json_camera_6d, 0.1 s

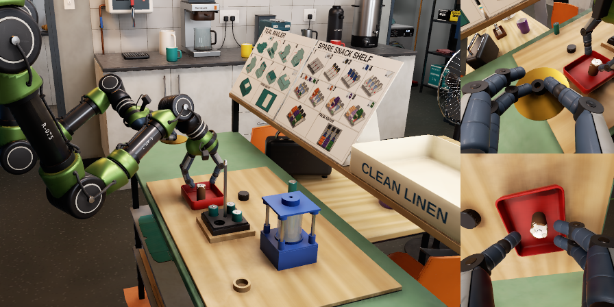R -81 76 1388, -3 90 43, -97 9 -25, 43, tips 0 -31 145, 12 30 147, -12 30 147. L -179 -62 1490, 89 42 17, -16 64 -75, 19, tips 0 17 146, 12 -24 147, -12 -13 145. Base. Camera 644, 1 -94 -35
{"right": {"position": [-0.081, 0.076, 1.388], "rotation": [0.259, 0.419, -0.870, -0.966, 0.086, -0.246], "gripper": 0.043, "thumb": [0.000, -0.031, 0.145], "index": [0.012, 0.030, 0.147], "middle": [-0.012, 0.030, 0.147]}, "left": {"position": [-0.179, -0.062, 1.490], "rotation": [0.421, -0.645, -0.637, -0.160, 0.639, -0.753], "gripper": 0.019, "thumb": [0.000, 0.017, 0.146], "index": [0.012, -0.024, 0.147], "middle": [-0.012, -0.013, 0.145]}, "base": [0.000, 0.000, 0.000]}

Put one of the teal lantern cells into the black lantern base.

{"right": {"position": [-0.061, 0.048, 1.380], "rotation": [0.174, 0.441, -0.881, -0.985, 0.060, -0.165], "gripper": 0.043, "thumb": [0.000, -0.031, 0.145], "index": [0.012, 0.031, 0.147], "middle": [-0.012, 0.029, 0.146]}, "left": {"position": [-0.179, -0.062, 1.490], "rotation": [0.421, -0.645, -0.638, -0.160, 0.639, -0.752], "gripper": 0.004, "thumb": [0.000, 0.012, 0.144], "index": [0.012, -0.024, 0.147], "middle": [-0.012, -0.004, 0.141]}, "base": [0.000, 0.000, 0.000]}
